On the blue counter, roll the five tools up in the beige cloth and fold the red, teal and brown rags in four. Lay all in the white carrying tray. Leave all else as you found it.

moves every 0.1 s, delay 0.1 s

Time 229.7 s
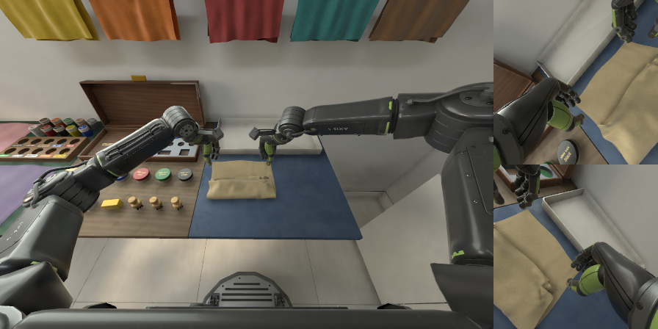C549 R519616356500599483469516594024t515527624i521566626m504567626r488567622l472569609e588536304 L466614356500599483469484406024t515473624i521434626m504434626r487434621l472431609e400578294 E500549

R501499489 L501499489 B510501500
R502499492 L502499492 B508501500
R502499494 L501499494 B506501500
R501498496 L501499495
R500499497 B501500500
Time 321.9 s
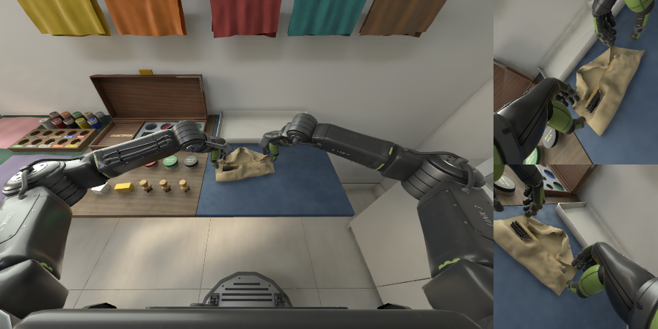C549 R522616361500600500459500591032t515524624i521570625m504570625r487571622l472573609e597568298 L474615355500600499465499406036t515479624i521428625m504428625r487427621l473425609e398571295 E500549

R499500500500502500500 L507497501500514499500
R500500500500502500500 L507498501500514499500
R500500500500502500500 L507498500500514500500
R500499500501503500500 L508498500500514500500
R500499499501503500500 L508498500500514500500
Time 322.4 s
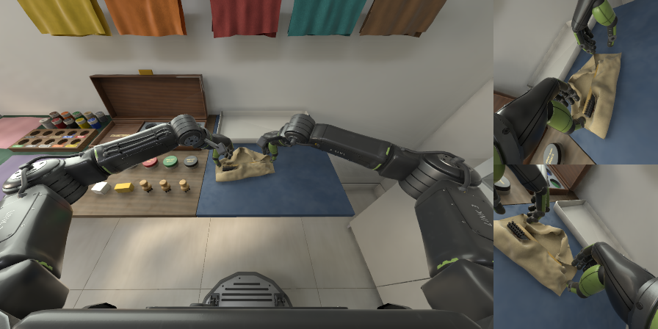C549 R521616361500600500463500593032t515524624i521570625m504570625r487571622l472573609e596569299 L477614356500600499441499419036t515479624i521428625m504428625r487427621l473425609e398570295 E500549

R499500499500502500500 L507498501500514500500
R499500500500502500500 L507498501501514500500e504495504
R500500500500503500500 L508499500501514500500e506497505
R500500499500503500500 L508499500500513500500
R500500499500502500500 L509500500499514499500
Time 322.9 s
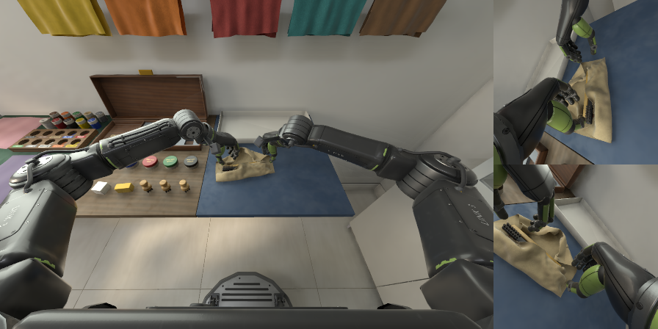C549 R521617362500600500468500595032t515524624i521570625m504570625r487571622l472573609e595569299 L482614357500600500422500437036t515479624i521428625m504428625r487427621l473425609e401569298 E500549

R500500500500502500500 L509500500500515499500
R500500500500503500500 L509501500500516500500
R499500499500503500500 L510501500500516500500
R499500499500502500500 L510501500500515500500
R499501499500502500500 L510502500500515500500
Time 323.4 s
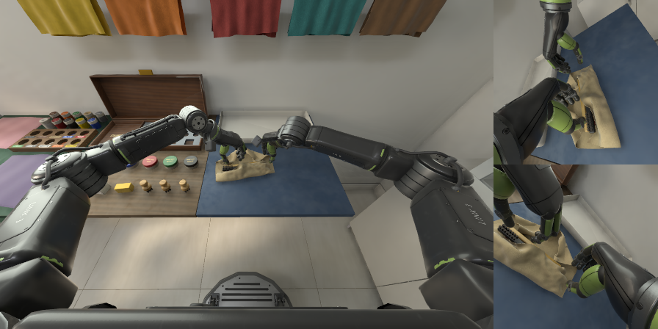C549 R521617362500600500472500596032t515524624i521570625m504570625r487571622l472573609e594569300 L487615357500600500407500462036t515479624i521428625m504428625r487427621l473425609e406570301 E500549

R500501500500503500500 L509502500500514500500
R500501500500503500500 L508502500500512500500
R500501499500502500500 L507502500500511500500
R500501499500502500500 L506502500500509500500
R500501499500502500500 L504502500501506500500
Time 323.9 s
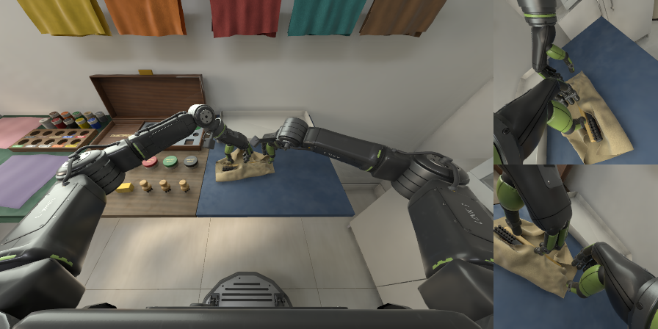C549 R521618362500600500476500597032t515524624i521570625m504570625r487571622l472573609e593570300 L491616358500600499401500486036t515479624i521428625m504428625r487427621l473425609e414572304 E500549

R500502499500502500500 L502503499500504500500
R500504499500502500500 L500504499
R499507499 L500505499
R499511499500502500500 L500507499
R500514499 L500508498
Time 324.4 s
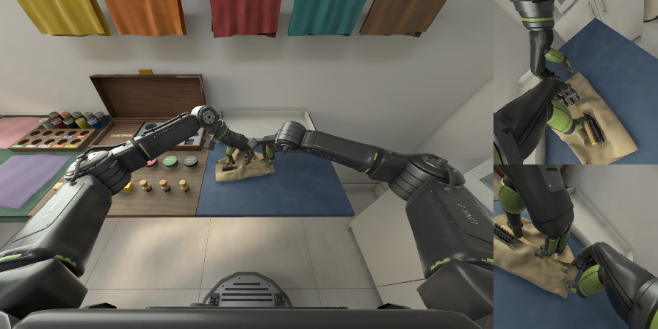C549 R521621362500600500480500598032t515524624i521570625m504570625r487571622l472573609e593571300 L492619358500600499400500491036t515479624i521428625m504428625r487427621l473425609e417573305 E500549

R500513499501501500500 L500507499
R500510499501501500500 L500505499501500500500
hold
hold
Li500498501
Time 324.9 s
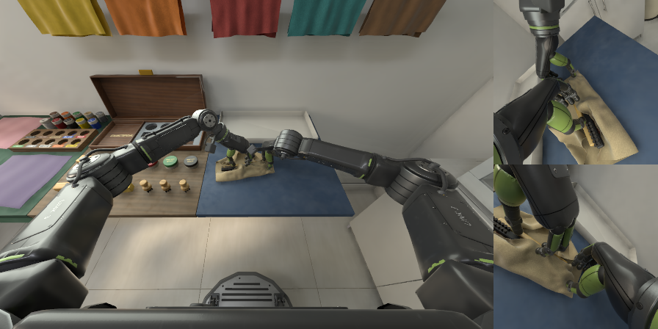C549 R521627362500600500482500598032t515524624i521570625m504570625r487571622l472573609e592574300 L492621358500600500400501491036t515479624i521429625m504428625r487427621l473425609e417575305 E500549

hold
hold
hold
L499502497t500499501
Rt500504500i500496500m500495500r500495500l500495500 L499501496t500495501i500504501m500505500r500505500l500506500
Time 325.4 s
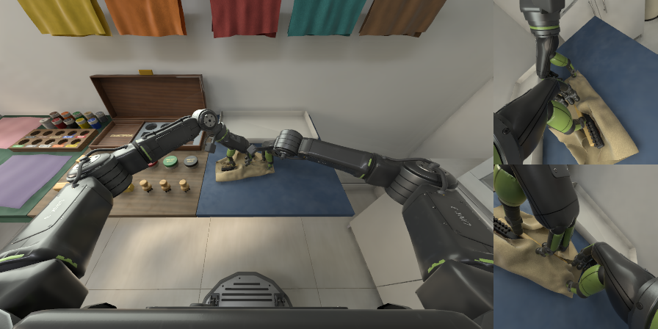C549 R521627362500600500482500598032t515524624i521570625m504570625r487571622l472573609e592574300 L493621358501600500400501491036t515479624i521429625m504428625r487427621l473425609e417575305 E500549

L499501496t500495500i500505500
Rt500504500i500496500 L499501497t501497500i500502500m500502500r500506500l500506500
R500499499t501505499m500499499r500495500l501495500 Lt501491498i500505498m500502499r500507500l500506500
Rt501511498i500495499m500497499r500495500l501495500 Lt501486497i500507498m500503499
Rt501516496i500492498m500496499 Lt501483496i500509498m500504499
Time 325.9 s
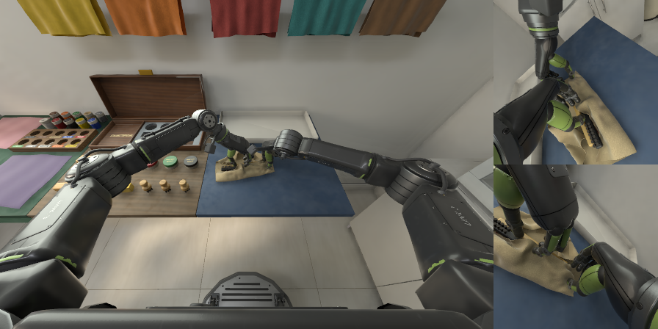C549 R521627362500600500482500598021t515530624i521566625m504565625r487564622l472566609e592574300 L492621357500600500400500491023t515471624i521434625m504433625r487436622l472434609e416575304 E500549

Rt501512497m500496499r500497500l500497500 Lt501489497l500502500
Rt500504499m500497500r500497500l500497500 Lt500502500i500500501m500501500r500502500l500502500
Rt500501500m500497500r500497500l500497500 Lt499506502i500499501r500503500l500503500
Rt500503499i500497500m500497500l500497500 Lt500500501i500501500m500502500
Rt500505498i500496499m500497499r500498500 Lt501492498i500504499m500503500
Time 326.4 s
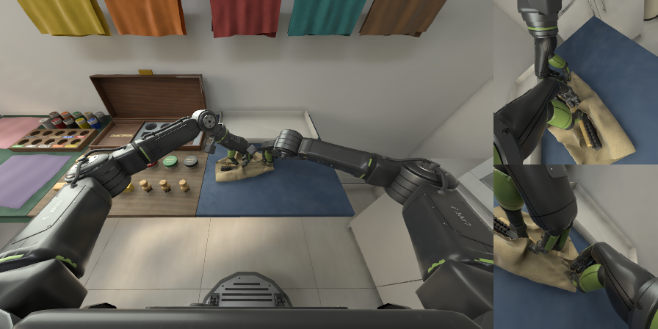C549 R521627362500600500482500598002t516542621i521558623m504560624r487559622l473561609e592574300 L492621357500600500400500491010t516463622i521440624m504436624r487440622l472438609e416575304 E500549

Rm500497499r500498500l500498500 Lt501490497i500505499m500504500r500501500l500501500
Rt500504499i499497499r500498500l500498500 Lt500492497i500505499m500504499r500502500l500502500
Ll500503500
Ri500497499m500499500r500498500 Lt501494498i499505499m500502500r500502500
Rt499493504i501501502m500499502r500495500l500495500 Lt501494498r500502500
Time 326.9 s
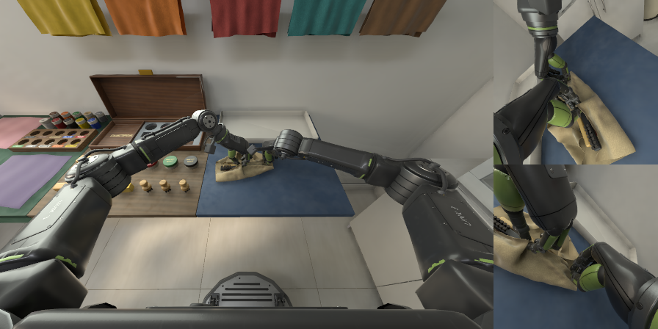C549 R521627362500600500482500598000t516546620i520556623m504556623r487556622l472558609e592574300 L492621357500600500400500491000t516456621i521443624m504441623r487442621l472441609e416575304 E500549

Rm500499502r500494500 Lm500502500l500501500
Rt500496503i500500501m500497501r500494500l500495500 Lt501493497i500506498r500502500l500502500
Rt500501501i500496500m500495500r500495500l500495500 Lt501493498
Rt500503501m500495500 Lm500501500
Rt500503500i500496500m500495500 Lt502493498i500507498
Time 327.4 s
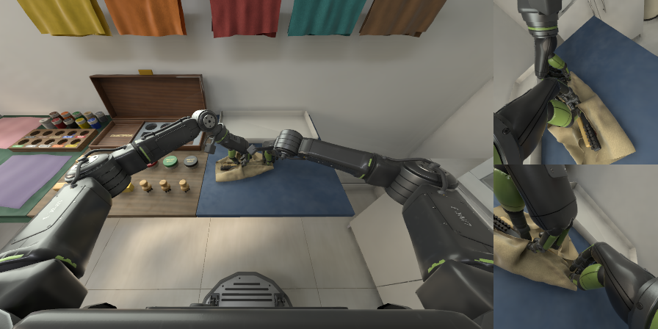C549 R521627362500600500482500598000t515541624i521555625m504552625r487548622l472551609e592574300 L492621357500600500400500491000t515456621i521443624m504443624r487445622l472443609e416575304 E500549

Rt500505500i500496500m500495500 Lt502492497m500501500r500501500l500501500
Rt500505500i500496500 Lm500501500
Rt500505500i500495500 Lm500501500r500501500
Rt500505499i500494498 Li499508498m500501500
Rt501511497i499493498m501496498 Lr500501500
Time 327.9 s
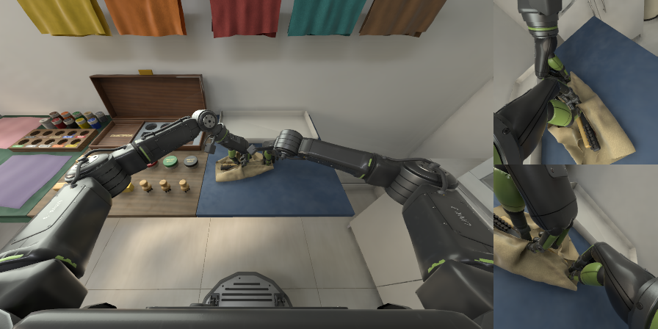C549 R521627362500600500482500598000t515542626i522552626m503548626r487547622l472549609e592574300 L492621357500600500400500491000t515456621i521443625m504444624r487446622l472444609e416575304 E500549

Rt502518494i498491497m501495497 Lm500501500l500501500
Rt503524491i498490496m501494497 Lt502491497i499508497r500501500
L500499499m500501500
Lt502490497r500501500l500501500
Li500509497
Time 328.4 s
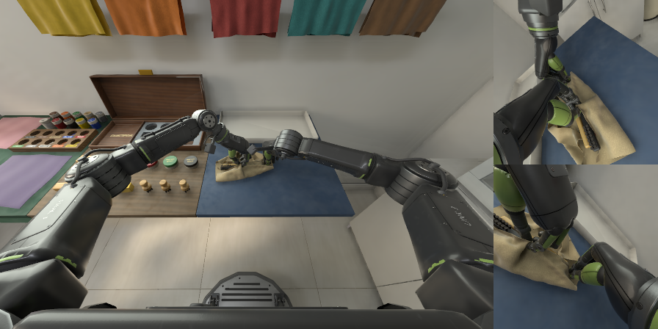C549 R521627362500600500482500598000t514544625i521550626m504548626r487547622l472549609e592574300 L492621357500600500400500491000t515456622i520444625m504445624r487447622l472445609e416575304 E500549

Rt503521492 Lm500502499r500501500
Lt502490496l501501500
Li499510496r500501500
hold
hold
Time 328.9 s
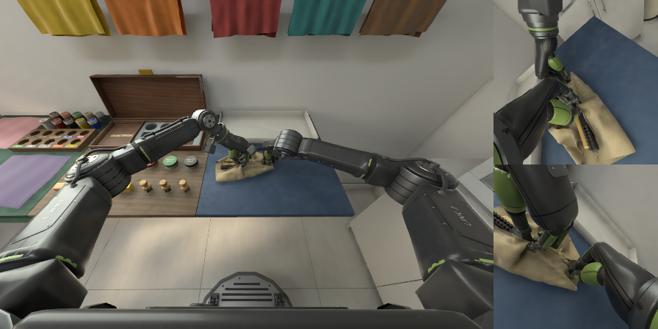C549 R521627362500600500482500598000t514544625i521550626m504548626r487547622l472549609e592574300 L492621357500600500400500491000t515455622i521444625m504446624r487449622l473447609e416575304 E500549

hold
hold
hold
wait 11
R500492499 L499497498
R501486499 L499495498
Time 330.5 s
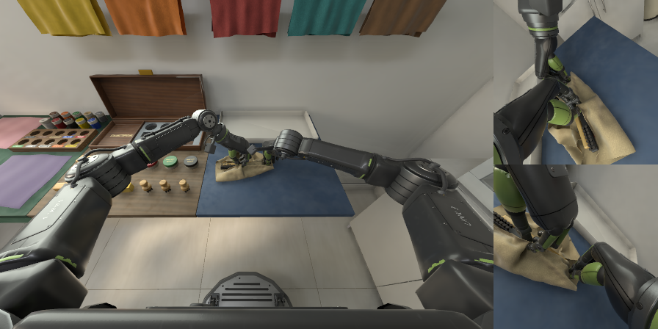C549 R521627362500600500482500598000t514544625i521550626m504548626r487547622l472549609e592574299 L492621357500600500400500491000t515455622i521443625m504446624r487449622l473447609e416575304 E500549

R502483499 L500492497
R502483499 L500491496
R503487498t502511496i500498499m500501498r500506500l499506501 L500492495
R504490498500499500500t502492499i500510501m500512500r500513501l498515501 L500492494
R504492497t502482500i501518501m499522502r499522500l500521500 L501492493
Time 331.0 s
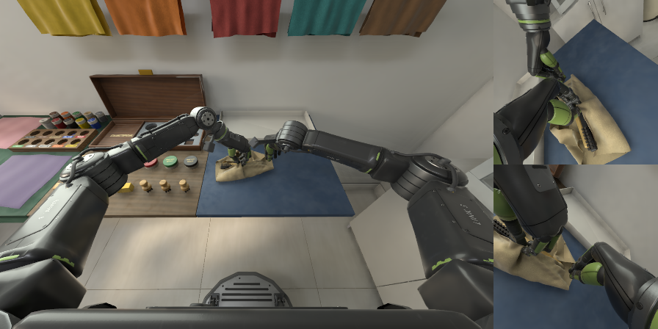C549 R522619362500600500482500598000t514544625i521551626m504550626r487550622l471553610e594571300 L492618355500600500400500491000t515455622i521443625m504446624r487449622l473447609e415574304 E500549

R504492497500498500500t502484500i501519500m500516501r501515500 L501492492
R506493497500498500500t500485500i500514499m500512499r501508499 L500493490
R507494496500498500500i500507498r501505499l501505499 L500494489
R506494496500497500500 L501495488
R505494496500497500500 L501496487
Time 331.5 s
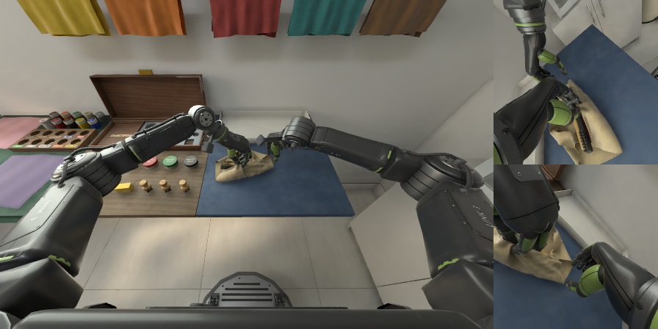C549 R525616360500600500478500598033t515523625i521571626m504571625r488570621l472573609e597569298 L493614351500600500400500491000t515455622i521443625m504446624r487449622l473447609e412573303 E500549

R506495496500498500500 L500497486
R505496497500498500500 L500498486
R504496497500498500500 L501498488
R503497498 L501498490
R501498498
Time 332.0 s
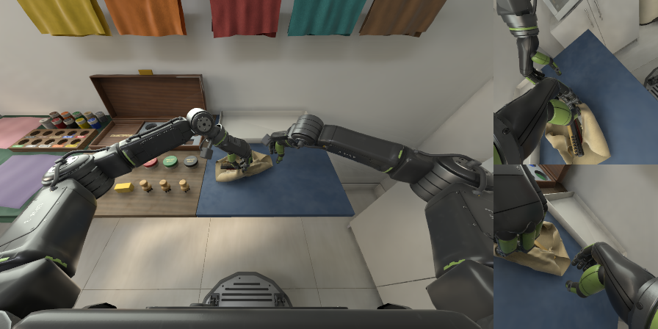C549 R528614359500600500474500597034t515523625i521572625m504572625r488572621l472574609e600568296 L493613345500600500400500491000t515455622i521443625m504446624r487449622l473447609e409573301 E500549

hold
R500499499
hold
L500498499
L500496501
L500495503
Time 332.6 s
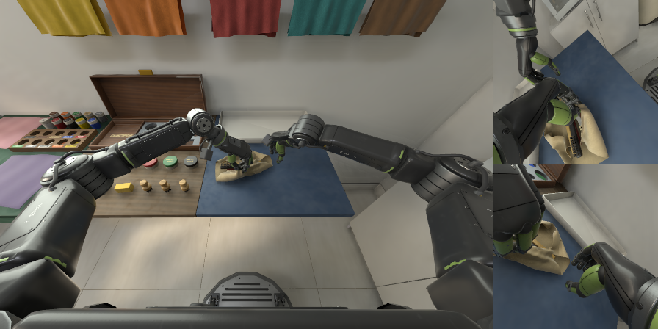C549 R528614359500600500474500597034t515523625i521572625m504572625r488572621l472574609e601567296 L493613344500600500400500491000t515455622i521443625m504446624r487449622l473447609e408573301 E500549

L500493505
L500492506
L500492507
L500493506
L500493505
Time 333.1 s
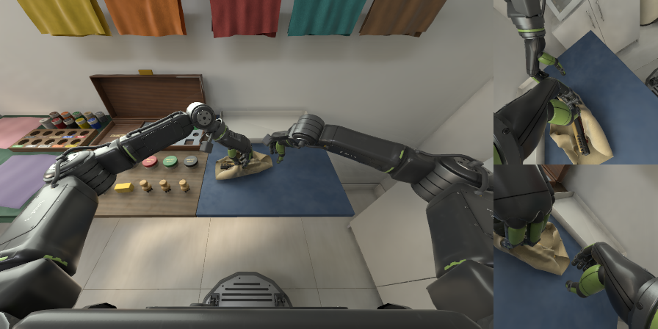C549 R528614359500600500474500597034t515523625i521572625m504572625r488572621l472574609e601567296 L493610347500600500400500491000t515455622i521443625m504446624r487449622l473447609e410571302 E500549

L500493504
L500493503
L500493503
L500494503
L500494503
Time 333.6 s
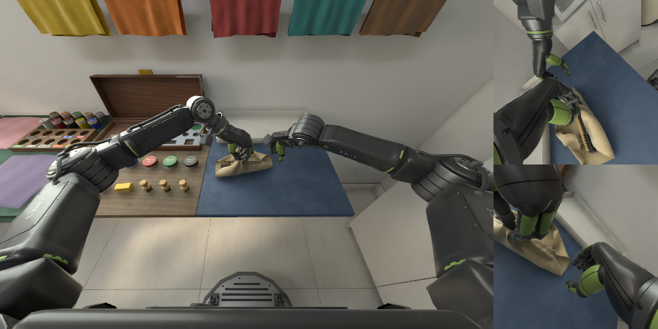C549 R528614359500600500474500597034t515523625i521572625m504572625r488572621l472574609e601567296 L493607350500600500400500491000t515455622i521443625m504446624r487449622l473447609e412570304 E500549

L500494503
L500494503
L500495502
hold
L499498499
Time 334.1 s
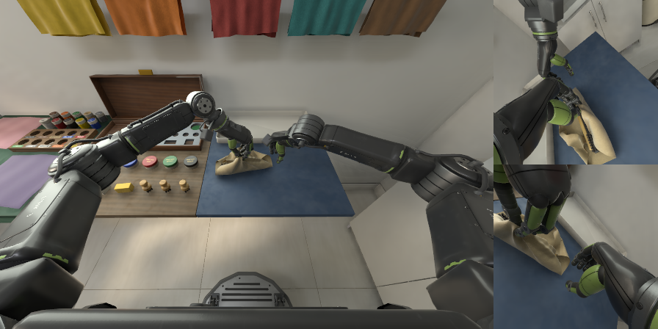C549 R528614359500600500474500597034t515523625i521572625m504572625r488572621l472574609e601567296 L494604352500600500400500491000t515455622i521443625m504446624r487449622l473447609e413568304 E500549

L499498499e499497500
Le500496501
hold
hold
hold
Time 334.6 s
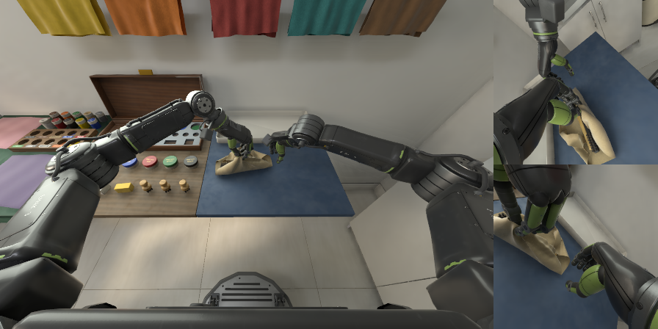C549 R528614359500600500474500597034t515523625i521572625m504572625r488572621l472574609e601567296 L493604352500600500400500491000t515455622i521443625m504446624r487449622l473447609e413567305 E500549

hold
L500499499
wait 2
L500498500
L500496501
L500495502
L500494503
L500494503
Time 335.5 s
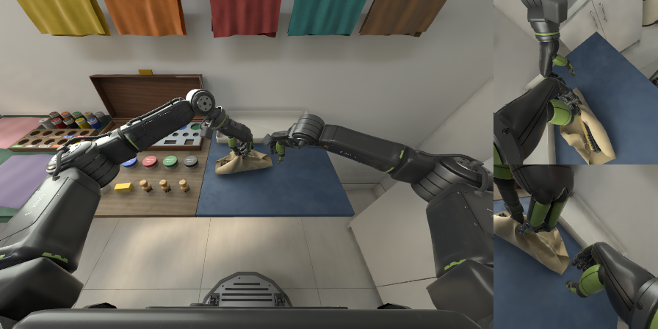C549 R528614359500600500474500597034t515523625i521572625m504572625r488572621l472574609e601567296 L494603353500600500400500491000t515455622i521443625m504446624r487449622l473447609e413567305 E500549

L500494502
L499495502
L500495502
L500495501
L500496501
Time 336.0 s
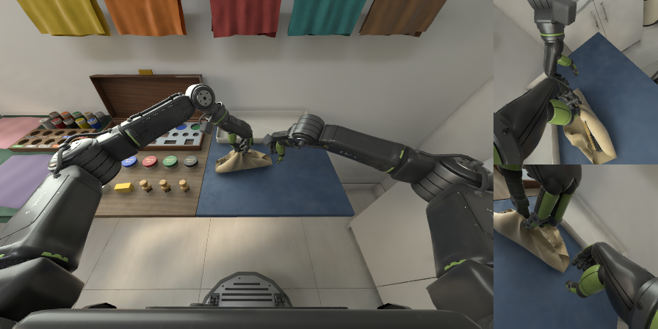C549 R528614359500600500474500597034t515523625i521572625m504572625r488572621l472574609e601567296 L494601355500600500400500491000t515455622i521443625m504446624r487449622l473447609e415565306 E500549

hold
hold
hold
hold
hold
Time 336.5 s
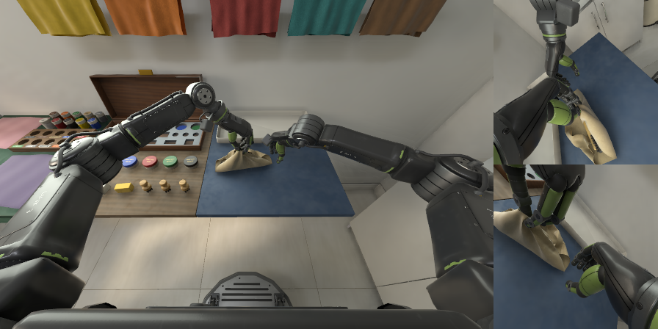C549 R528614359500600500474500597034t515523625i521572625m504572625r488572621l472574609e601567296 L494600355500600500400500491000t515455622i521443625m504446624r487449622l473447609e415565306 E500549

hold
hold
hold
hold
L500500493
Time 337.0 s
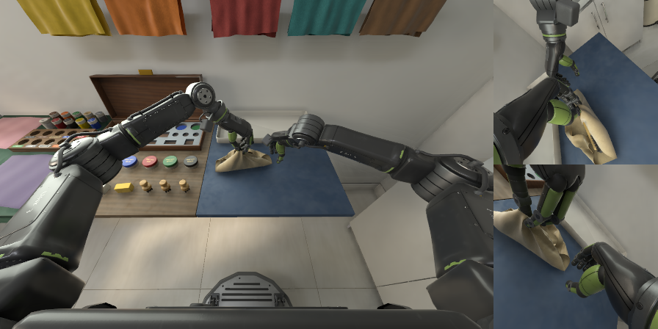C549 R528614359500600500474500597034t515523625i521572625m504572625r488572621l472574609e601567296 L494600355500600500400500491000t515455622i521443625m504446624r487449622l473447609e415565306 E500549

L501501487
L502503482
L502504480
L501504479
L502504480
